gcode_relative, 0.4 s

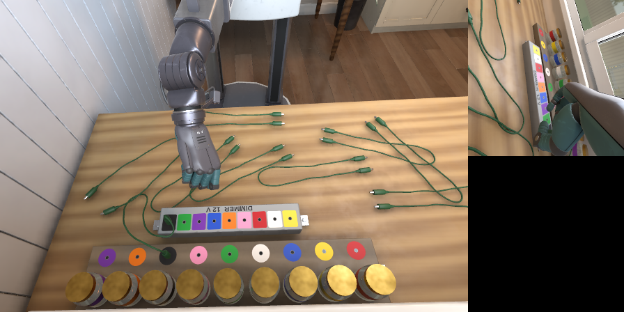R 748 0 80, 28 -33 -90, 72 70 -3, 7, tips 17 29 104, 18 66 105, 6 36 86, -8 32 79, -18 32 70. Base. Camera 1004 143 582, -55 -11 -83, -13 99 -5

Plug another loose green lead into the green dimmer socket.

G91 G1 X-59.7 Y4.4 Z-11.8 A12.1 B11.4 C3.1 S7.3
